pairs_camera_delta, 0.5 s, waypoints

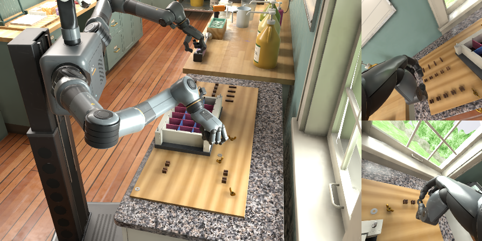R 117 83 1222, 9 88 47, 72 27 -64, 4, tips 17 30 108, 25 57 109, 6 45 65, -13 42 58. L 70 -334 1704, -1 83 55, -99 -7 9, 9, tips 17 -29 108, 25 -64 109, 6 -44 75, -13 -40 67. Base. Camera 874, 0 -84 -55

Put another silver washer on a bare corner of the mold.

R: position x=-12 y=-37 z=+81 rotation rx=-2.3 ry=+1.1 rz=-2.3 grip=-4 thumb thumb_x=+1 thumb_y=+6 thumb_z=-2 index index_x=+0 index_y=-5 index_z=-2 middle middle_x=+0 middle_y=+0 middle_z=+0 ring ring_x=+0 ring_y=-1 ring_z=+1 | L: position x=+0 y=+0 z=+0 grip=+1 thumb thumb_x=+0 thumb_y=+0 thumb_z=+0 index index_x=-1 index_y=+0 index_z=+0 middle middle_x=+0 middle_y=+0 middle_z=+0 ring ring_x=+0 ring_y=+0 ring_z=+0 | base forward=+0 left=+0 turn_left=+0.0
